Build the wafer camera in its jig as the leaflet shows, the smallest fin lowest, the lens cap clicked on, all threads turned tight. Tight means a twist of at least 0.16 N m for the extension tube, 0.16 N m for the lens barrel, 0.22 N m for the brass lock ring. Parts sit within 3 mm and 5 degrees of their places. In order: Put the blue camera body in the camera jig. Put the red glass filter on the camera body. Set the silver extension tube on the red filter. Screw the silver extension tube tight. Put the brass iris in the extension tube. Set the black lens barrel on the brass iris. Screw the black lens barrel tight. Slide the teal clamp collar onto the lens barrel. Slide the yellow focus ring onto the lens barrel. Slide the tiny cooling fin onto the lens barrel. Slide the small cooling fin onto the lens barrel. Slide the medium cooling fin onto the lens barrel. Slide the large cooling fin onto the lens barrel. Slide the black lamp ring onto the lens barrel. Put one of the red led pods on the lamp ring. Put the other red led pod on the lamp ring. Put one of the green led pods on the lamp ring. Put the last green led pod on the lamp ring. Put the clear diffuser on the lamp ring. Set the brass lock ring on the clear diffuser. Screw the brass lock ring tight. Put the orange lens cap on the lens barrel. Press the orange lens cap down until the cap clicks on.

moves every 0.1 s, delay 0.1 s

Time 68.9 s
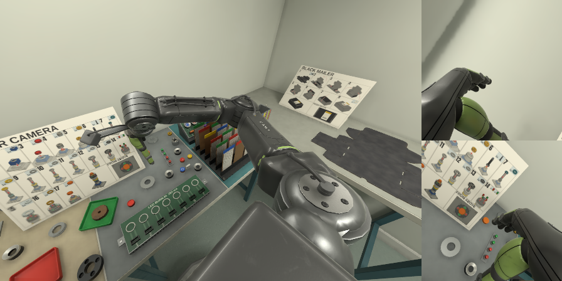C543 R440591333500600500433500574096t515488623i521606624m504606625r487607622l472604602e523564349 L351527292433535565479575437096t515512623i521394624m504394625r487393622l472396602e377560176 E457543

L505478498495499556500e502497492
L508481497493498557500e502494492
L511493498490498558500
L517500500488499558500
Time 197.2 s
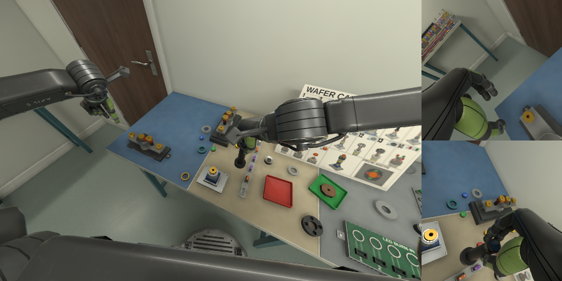C551 R518590316501600500462501592016t515531624i524562625m505563625r490543556l478542550e601527286 L400595357500600500581500441041t515481624i524426625m506425625r490460566l478461560e375540279 E506550

R458498492500468501500e480504517
R470498494500477502500e485503512
R484499496500487502500
hold
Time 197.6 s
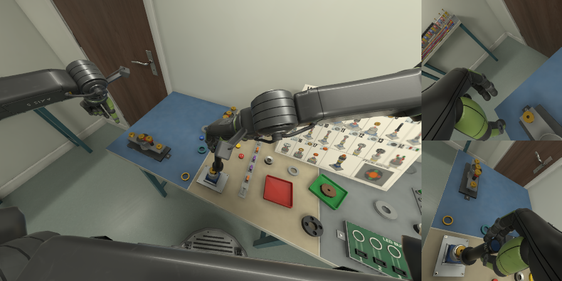C551 R502590313500600500427500568016t515531624i524562625m505563625r490543556l478542550e595528292 L400595357500600500581500441041t515481624i524426625m506425625r490460566l478461560e376540279 E506550

hold
hold
hold
hold
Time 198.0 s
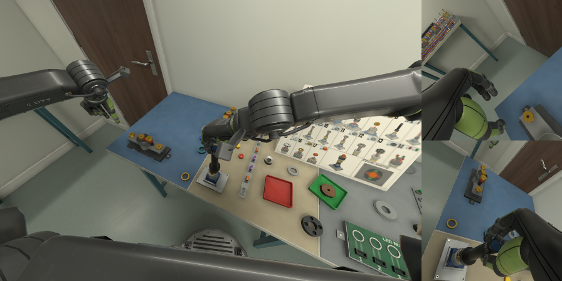C551 R501590313500600500426500567016t515531624i524562625m505563625r490543556l478542550e595528292 L400595357500600500581500441041t515481624i524426625m506425625r490460566l478461560e375540279 E506550

R502501500498500502500
R504503501496500505500
R505505501496500505500
R504506501497500504500
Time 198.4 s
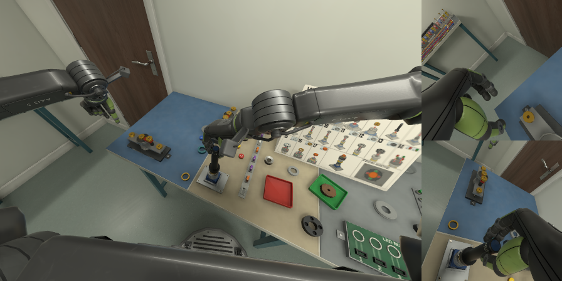C551 R502592314495600496426499567016t515531624i524562625m505563625r490543556l478542550e598531291 L400595357500600500581500441041t515481624i524426625m506425625r490460566l478461560e375540279 E506550

R501505499
R500503498
R498501497501500499500
R498501496502500498500
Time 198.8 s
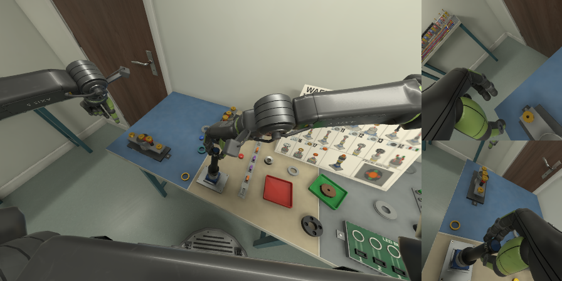C551 R502594313494600495426499567016t515531624i524562625m505563625r490543556l478542550e598533291 L400595357500600500581500441041t515481624i524426625m506425625r490460566l478461560e375540279 E506550

R497500494504500496500
R497500493505500495500
R498500495504500497500
hold
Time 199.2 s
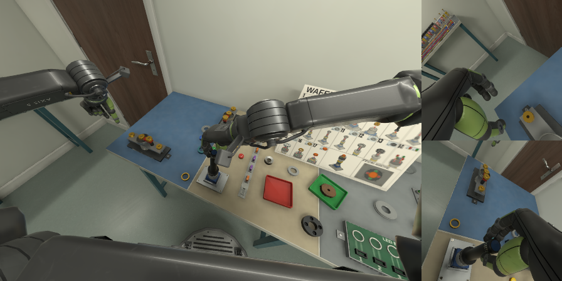C551 R500595312499600500426499567016t515531624i524562625m505563625r490543556l478542550e595531293 L400595357500600500581500441041t515481624i524426625m506425625r490460566l478461560e375540279 E506550

hold
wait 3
R501499498
hold
hold
